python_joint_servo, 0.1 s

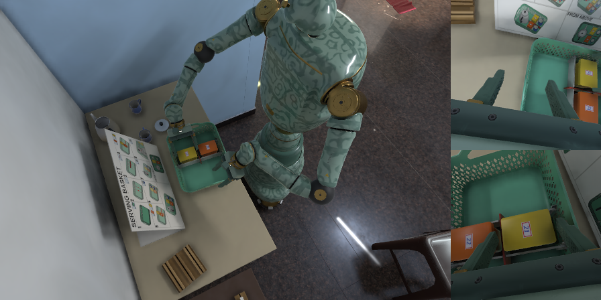R joints 62 22 -92 51 -71 49 -92, 542 -80 77, 9 66 -75, 99 -14 0, 95. L joints 44 41 -69 115 41 -85 -92, 482 149 177, 63 -10 -77, -15 -99 1, 68. Torso joints 431. Base. Camera 658 540 1310, -21 -39 -90, -88 47 0
right.servo_j([1.089, 0.385, -1.605, 0.895, -1.231, 0.856, -1.609])
right.gripper.move(0.095)
left.servo_j([0.764, 0.714, -1.204, 2.010, 0.721, -1.478, -1.605])
left.gripper.move(0.068)
torso.move(0.431)
base.move(0.000, 0.000, 0.000)

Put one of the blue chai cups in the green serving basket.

right.servo_j([1.157, 0.515, -1.645, 1.107, -1.275, 0.827, -1.463])
